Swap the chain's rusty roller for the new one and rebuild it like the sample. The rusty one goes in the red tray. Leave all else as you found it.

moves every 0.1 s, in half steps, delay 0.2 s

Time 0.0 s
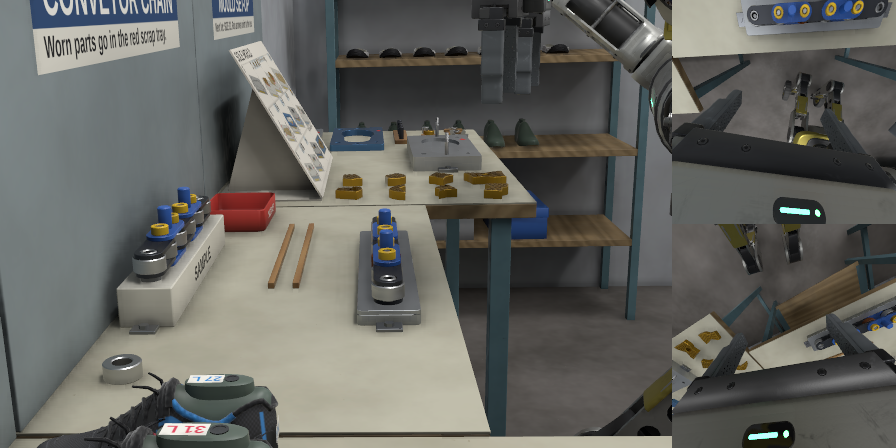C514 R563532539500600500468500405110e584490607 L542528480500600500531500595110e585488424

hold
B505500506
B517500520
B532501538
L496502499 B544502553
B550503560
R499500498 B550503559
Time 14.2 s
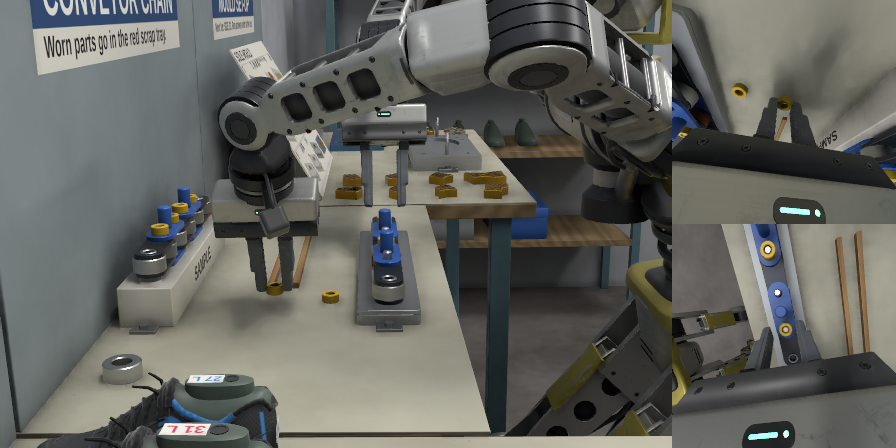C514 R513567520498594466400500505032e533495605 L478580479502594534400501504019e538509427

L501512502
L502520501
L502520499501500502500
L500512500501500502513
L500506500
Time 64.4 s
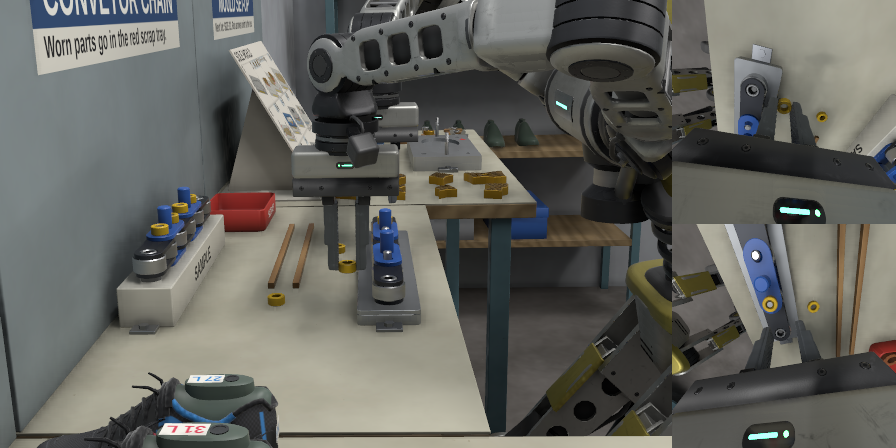C514 R507569533500600500400500504032e530498600 L502569469499600500400499504019e554507417

R461550472 L529482550e489474520
R481534464 L514494542e483478521
R494516473 L505502526e487488514
Le495498505
hold
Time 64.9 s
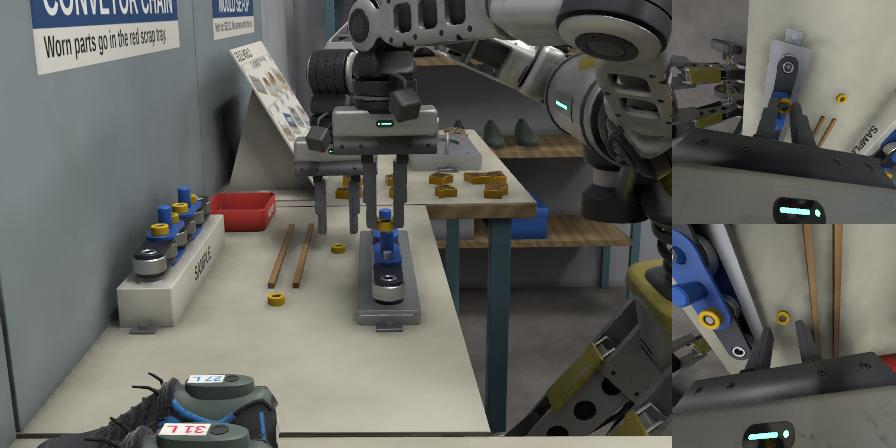C514 R497580530500600500400500504032e525506593 L510563478500600500400500504019e553502421

hold
hold
hold
R500512500 L501520504
R502524499 L502538508
R502526499 L502538506
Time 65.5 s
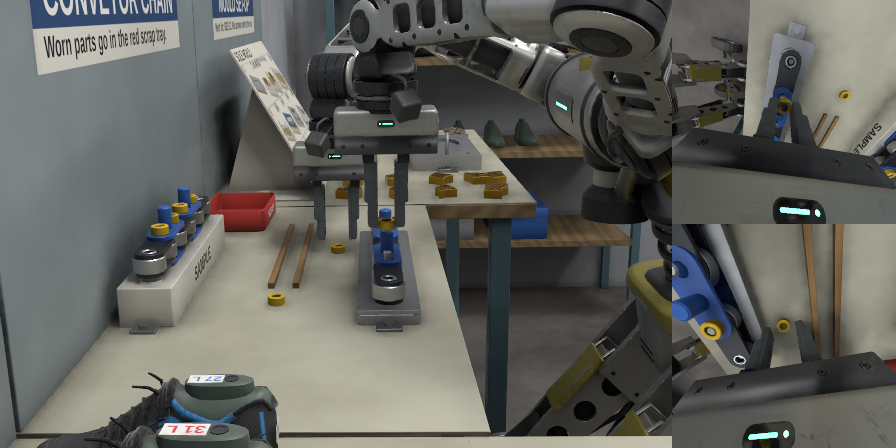C514 R496580530500600500400500504032e525506593 L510563479499600500400499504019e552502421

R500516500 L501526502
R500508500 L501522502
R500502500500500500468 L500522500
L500526500
L500528500
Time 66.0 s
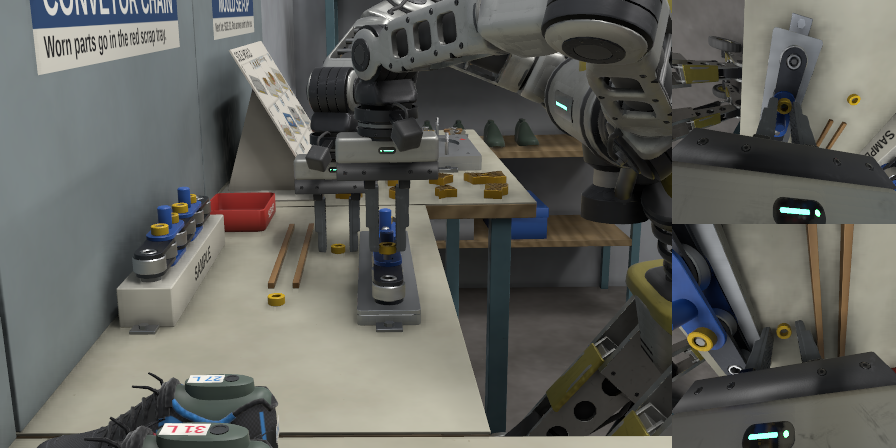C514 R497585529500600500400500504032e524508592 L511572480500600500400500504019e550504421

L500532500
hold
L499512498
L499496498
L499492498499500498500
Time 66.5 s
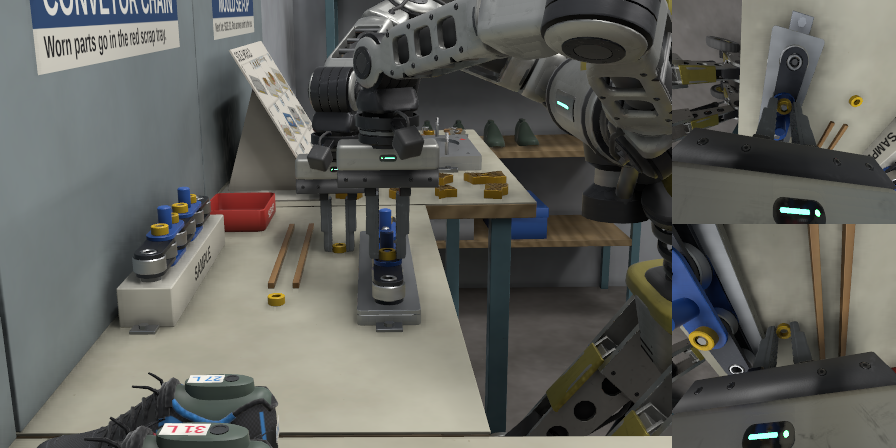C514 R497585530500600500400500504019e524508592 L511573480499600500400499504019e550504421

hold
L500492500
hold
R500498500 L500492500500500500513
R500488500 L500494500
R500480500
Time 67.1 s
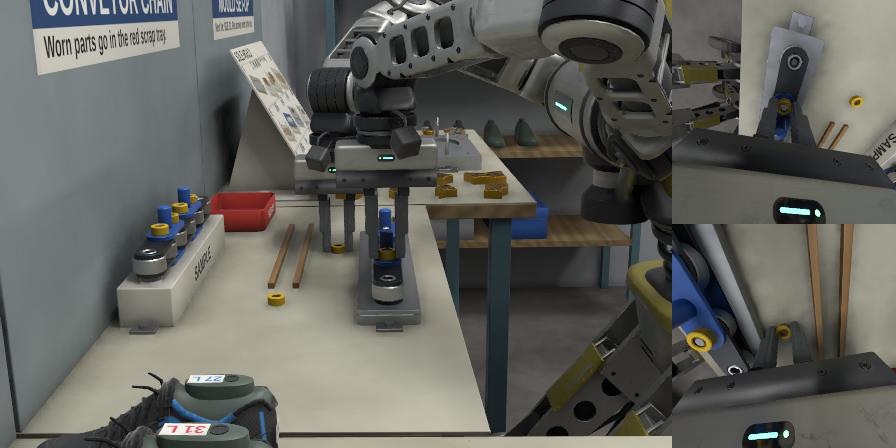C514 R497585529500600500400500504019e524508592 L511572480500600500400500504019e550503421

R500484500e506486500 L502488499
R501492504 L498474494e505500496
R508478514 L485474471e513512486
R514456521 L468488445
R524442497 L444504441
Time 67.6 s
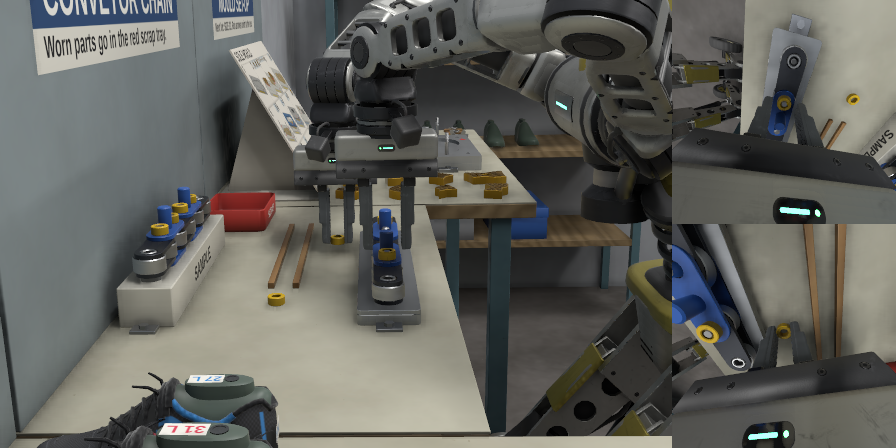C514 R497581530500600500400500504019e526504594 L510568479500600500400500504032e552504420

R535442463 L422518453
R538450437 L412530475
R534460424 L409536495
R533470418 L414542518e431506549
R530478415 L425542536e432510553
